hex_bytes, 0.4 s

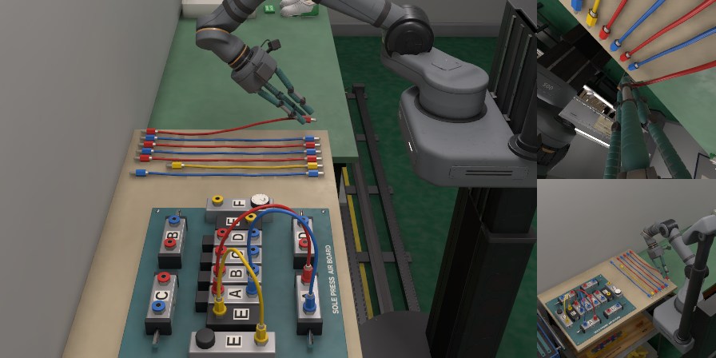R 91 781 1347, 72 69 -3, -69 72 -2, 19. Base. Camera 853, 0 59 81, 100 -1 0

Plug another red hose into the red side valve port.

C0781062948DB938ECFF7800800800
